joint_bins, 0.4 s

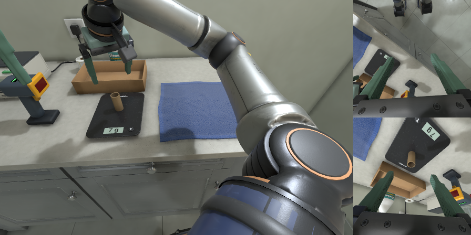R joints 94 47 -61 106 76 -110 65, 487 -246 1087, 42 -9 -90, 23 97 1, 80. L joints 153 -2 -116 66 -23 99 -123, 347 -25 1219, 0 0 -100, 0 100 0, 80. Torso joints 298. Camera 94 -61 1320, 46 -53 -71, -75 -66 0

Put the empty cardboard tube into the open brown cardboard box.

122 137 103 127 119 159 124 140 128 128 128 127 128 128 128 255 127
